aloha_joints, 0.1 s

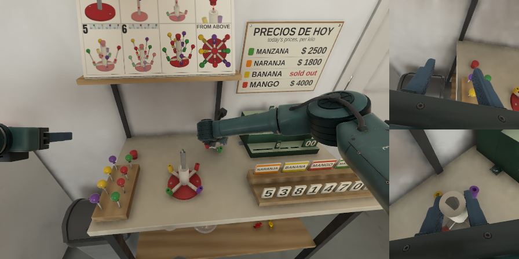R joints 94 15 -120 76 -133 68 109, 659 -149 72, 68 -33 -65, -45 -89 -2, 33. L joints 16 62 3 130 -128 75 30, 485 335 238, 82 -8 -57, -10 -100 0, 60. Torso joints 373. Base. Head -5 35. Camera 117 -7 498, 81 -7 -58, -8 -100 0
[0.285, 1.080, 0.059, 2.274, -2.242, 1.311, 0.524, 0.55, 1.643, 0.265, -2.101, 1.328, -2.317, 1.182, 1.896, 0.30, 0.373, 0.000, 0.000, 0.000, -0.083, 0.614]

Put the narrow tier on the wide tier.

[0.290, 1.081, 0.056, 2.274, -2.241, 1.313, 0.525, 0.55, 1.736, 0.360, -2.108, 1.525, -2.341, 1.140, 1.850, 0.23, 0.373, 0.000, 0.000, 0.000, -0.082, 0.614]
